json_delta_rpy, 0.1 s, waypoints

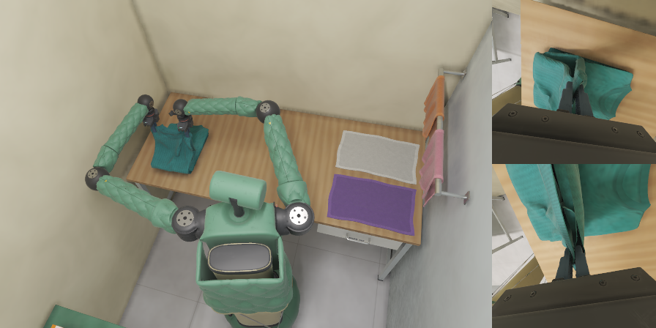R 725 348 1030, -14 4 -99, 96 -25 -14, 7. L 779 553 1030, -14 4 -99, 96 -25 -14, 8. Base. Camera -565 -146 2698, 54 8 -84, -1 -100 -10

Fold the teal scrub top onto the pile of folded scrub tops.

{"right": {"position": {"x": 33.7, "y": -9.8, "z": -33.3}, "rotation": {"roll": 0.7, "pitch": 2.7, "yaw": 0.0}, "grip": 0.05}, "left": {"position": {"x": 34.3, "y": -9.0, "z": -32.7}, "rotation": {"roll": -0.3, "pitch": -2.4, "yaw": 0.0}, "grip": 0.04}, "base": {"forward": 0.0, "left": -0.5, "turn_left": 0.0}}
